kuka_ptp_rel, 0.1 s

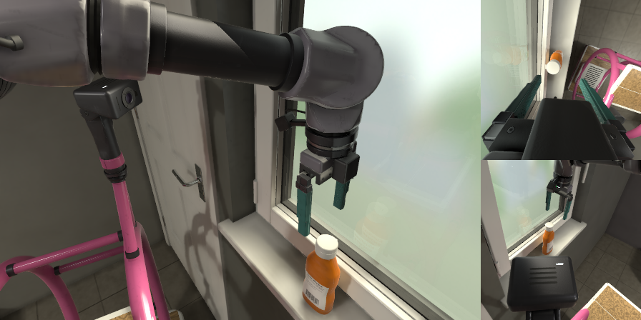R joints -93 23 -8 82 -20 85 46, 246 512 287, -1 6 -100, 24 -97 -6, 80. Camera 525 253 630, -78 32 -54, 40 92 -4

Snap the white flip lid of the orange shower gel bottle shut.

END
